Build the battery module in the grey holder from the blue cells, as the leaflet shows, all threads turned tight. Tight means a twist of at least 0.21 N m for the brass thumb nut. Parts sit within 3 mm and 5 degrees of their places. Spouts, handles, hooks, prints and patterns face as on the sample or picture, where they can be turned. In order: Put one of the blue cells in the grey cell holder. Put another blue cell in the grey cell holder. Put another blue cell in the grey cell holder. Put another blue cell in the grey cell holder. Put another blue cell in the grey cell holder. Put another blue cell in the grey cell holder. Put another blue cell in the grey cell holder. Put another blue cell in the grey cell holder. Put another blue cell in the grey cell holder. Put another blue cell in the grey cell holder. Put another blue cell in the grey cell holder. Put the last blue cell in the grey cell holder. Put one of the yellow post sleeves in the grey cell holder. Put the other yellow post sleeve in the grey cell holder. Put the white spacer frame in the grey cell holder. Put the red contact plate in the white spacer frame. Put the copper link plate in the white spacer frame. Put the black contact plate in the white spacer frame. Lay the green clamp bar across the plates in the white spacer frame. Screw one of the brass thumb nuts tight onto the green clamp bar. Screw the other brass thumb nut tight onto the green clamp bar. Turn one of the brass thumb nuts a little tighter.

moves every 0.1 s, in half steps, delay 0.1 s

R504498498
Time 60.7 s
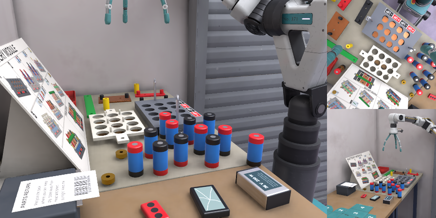C518 R479499461500600500537500407175t500404700i583548700m417548700e518441542

B500503499
B498510496
B497521492
B495532488
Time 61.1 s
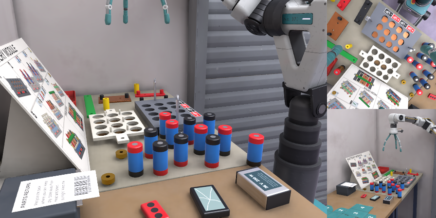C518 R479499461501600499537499407175t500404700i583548700m417548700e519441541

B494541484
B493549481
B492556479
B491561477
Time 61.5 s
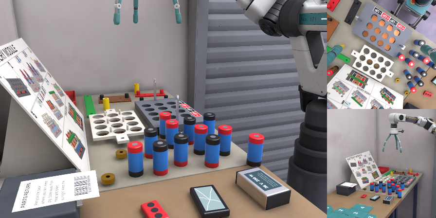C518 R488499450500600499532499405175t500404700i583548700m417548700e530441530

B491564475
B491566474
B491568474
B490567474
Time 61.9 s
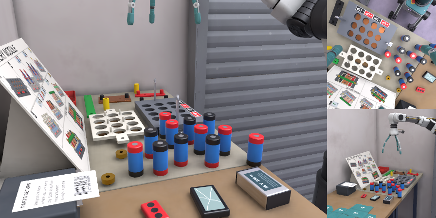C518 R499499436500600500525500403175t500404700i583548700m417548700e547441513

B491564475
B492560477
R500498504 B492555479
B493548481
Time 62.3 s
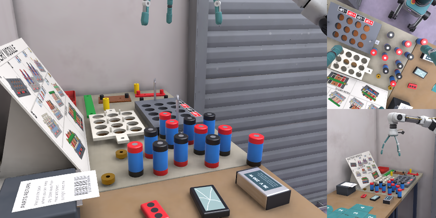C518 R509499423500600500518500402175t500404700i583548700m417548700e563441496

B494539484
B496530488
B497520493
B498510497
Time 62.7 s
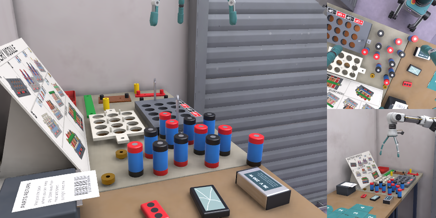C518 R515499413500600500513500401175t500404700i583548700m417548700e572441484

hold
hold
hold
hold
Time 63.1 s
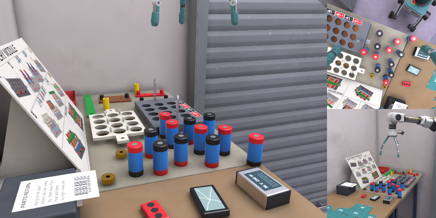C518 R515499413500600499513499401175t500404700i583548700m417548700e574441483

hold
hold
R500510496500504500500t500504500i497498500m503498500
R497522499500506500500t500509500i492495500m508495500
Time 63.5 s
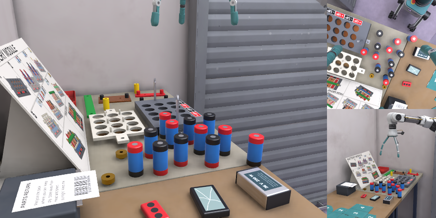C518 R515499412500600499513499401175t500404700i583548700m417548700e574441482

R494538501500510500500t500512500i490494500m510494500
R491548500500514500500t500511500i490495500m510495500
R490554498501516502500t500511500i490495500m510495500
R491556500501516502500t500511500i490495500m510495500e489518506
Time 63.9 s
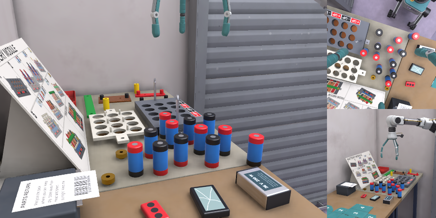C518 R514504413500600499508499400154t500417700i572542700m428542700e572443483

R491556500501516502500t500511500i491494500m509494500e489514501
R491554500500514500500t500511500i491494500m509494500
R491554500500514500500t500511500i491494500m509494500
R491554500500514500500t500511500i490495500m510495500
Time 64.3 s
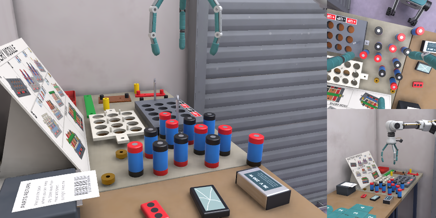C518 R512515413500600500498500400122t500433700i559534700m441534700e571446483

R489556501500514500500t500511500i490495500m510495500
R491556500500514500500t500511500i490494500m510494500
R491556500500514500500t500511500i490494500m510494500e488518499
R493554499501512502500t500512500i490494500m510494500e488518499
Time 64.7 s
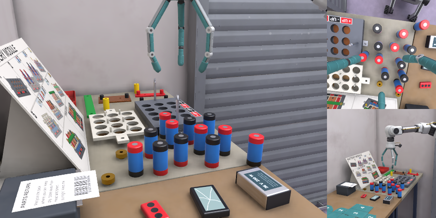C518 R509525413501600500490500401094t500447700i547527700m453527700e568450484

R495556498501510502500t500512500i490494500m510494500e487522500
R495556498501510502500t500512500i490494500m510494500e485526501
R496556500500508500500t500512500i489494500m511494500e487524500
R496556500500508500500t500512500i489494500m511494500
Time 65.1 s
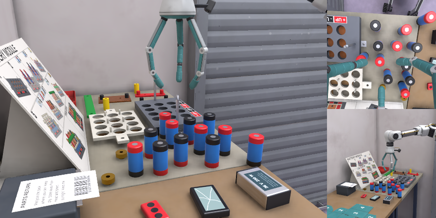C518 R508535413500600500483500401065t500462700i534520700m466520700e567453484

R497556499500506500500t500505499i494497499m506497499
R499556498500506500500t500519495i477487493m523487493
R500556500t500502500i497498500m503498500
R502556499t500511498i487492497m513492497
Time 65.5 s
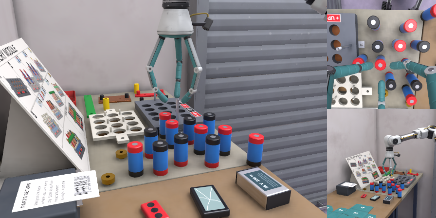C518 R507545414500600500480501402026t500479697i517510696m483510696e565456483

R502548499501502502500t500492502i509505503m491505503e488522499
R501540497t500495501e492514497
R501524497
Ri503502501m497502501
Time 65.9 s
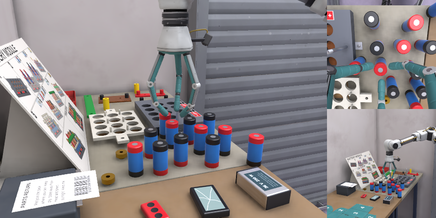C518 R507553414500600501478501402038t500474699i522513699m478513699e563460483

hold
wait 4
R504496498
R505494497
hold
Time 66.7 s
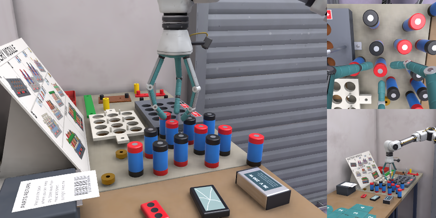C518 R507554414500600501478501402041t500473699i523514699m477514699e562460483

R504496498
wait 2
R498502501
R494510501
R492522502498500501500
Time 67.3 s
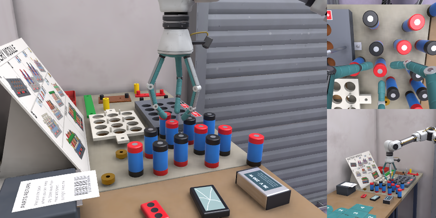C518 R507554414500600501478501402041t500473699i523514699m477514699e563460483

R494532501
R496530500
R499524498t500502500i498499500m502499500
R502514499t500504500i496498500m504498500
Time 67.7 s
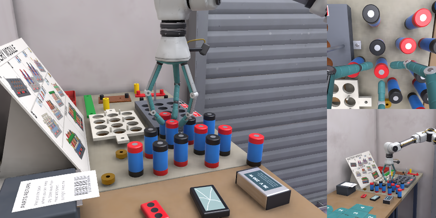C518 R505559414500600500478500402041t500473699i523514699m477514699e561463484

R502506499t500504500i496498500m504498500
Rt500504500i496497500m504498500
Rt500500501i500499500m500499500
Rt500506498i492495497m508495497
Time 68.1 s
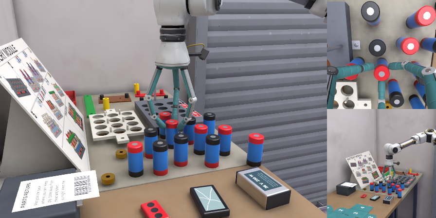C518 R505561414500600500478500402033t500477699i520512699m480512699e561464484

R502496499t500515495i481489493m519489493
R502486499t500524491i470483487m530483487
R504468498t500524491i469482486m531482486
R504436498t500523492e511474499
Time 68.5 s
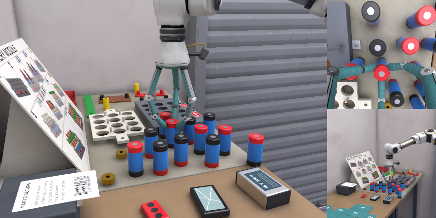C518 R505560414500600500478500402026t500481698i517510698m483510698e561464484

R505408502t500522492e516464501
R508384516e527456513
R516374539e536456531
R525386570e547464557
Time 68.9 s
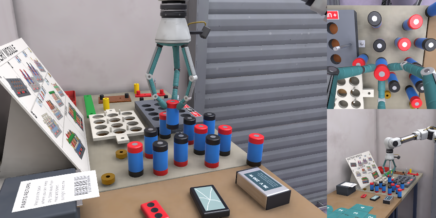C518 R506546416499600500478500402025t500481698i517510698m483510698e564458485

R534404597e557478579
R541432618e562494594
R544452628e568506600
R546476632e568520600
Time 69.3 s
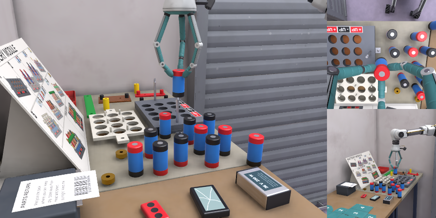C518 R511531432499600499478499402025t500481698i517510698m483510698e573453497

R545498625e562534594
R537542602e548546579
R527580574e529554560
R517606541e511552539
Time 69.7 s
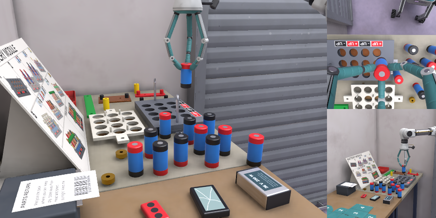C518 R517533453499600499478499402025t500481698i517510698m483510698e585457514

R509608518502500499500
R505586504
R504558498
R503530496
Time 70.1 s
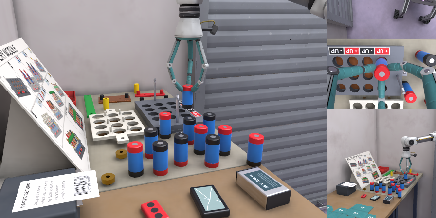C518 R518550457500600500478500402025t500481698i517510698m483510698e585465518

hold
hold
Rt500521493i469481486m531483486
hold
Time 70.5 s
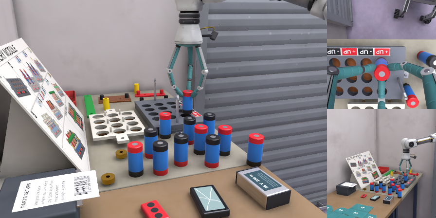C518 R518553456500600500478500402025t500481698i517510698m483510698e585467519

hold
R499498498496500502500
R495498496494500501500
hold
